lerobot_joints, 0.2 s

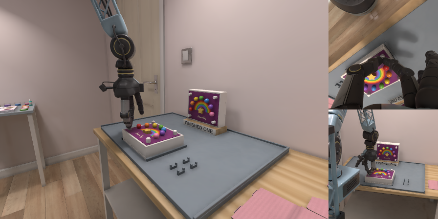R joints -12 43 -8 118 25 20 -82, 632 63 98, 3 5 -100, 43 90 6, 0, tips 0 -14 176, 30 114 165, 0 6 176, -30 114 165. Torso joints 611. Camera 521 -548 280, 39 90 -22, 92 -40 -1
{"j1.pos": -11.8, "j2.pos": 42.6, "j3.pos": -8.3, "j4.pos": 117.6, "j5.pos": 24.8, "j6.pos": 20.0, "j7.pos": -82.1, "grip.pos": 0, "thumb_x.pos": 0.0, "thumb_y.pos": -13.5, "thumb_z.pos": 176.2, "index_x.pos": 30.3, "index_y.pos": 114.4, "index_z.pos": 165.1, "middle_x.pos": 0.0, "middle_y.pos": 5.9, "middle_z.pos": 176.2, "ring_x.pos": -30.3, "ring_y.pos": 114.2, "ring_z.pos": 164.9, "t1.pos": 611.3}

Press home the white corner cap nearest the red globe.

{"j1.pos": -12.5, "j2.pos": 41.6, "j3.pos": -9.2, "j4.pos": 117.4, "j5.pos": 24.0, "j6.pos": 21.4, "j7.pos": -81.3, "grip.pos": 0, "thumb_x.pos": 0.0, "thumb_y.pos": -10.5, "thumb_z.pos": 175.2, "index_x.pos": 30.3, "index_y.pos": 115.2, "index_z.pos": 164.4, "middle_x.pos": 0.0, "middle_y.pos": 3.2, "middle_z.pos": 176.8, "ring_x.pos": -30.3, "ring_y.pos": 114.9, "ring_z.pos": 164.9, "t1.pos": 611.3}
